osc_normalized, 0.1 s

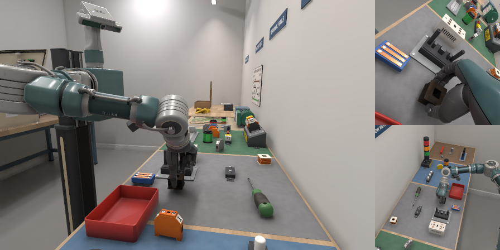R 514 -244 40, 0 0 -100, -14 99 0, 37, tips 15 18 124, 24 71 126, 6 71 125, -10 42 56, -22 41 51. Base. Camera 713 -770 302, -30 94 -19, 95 30 0

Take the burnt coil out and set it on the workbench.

[0.000, -0.001, -0.025, 0.000, 0.000, 0.000, 0.53, 0.000, 0.000, 0.000, 0.000, 0.000, 0.000, 0.000, 0.000, 0.000, 0.000, 0.000, 0.000, 0.000, 0.000, 0.000, 0.000, 0.000, 0.000]
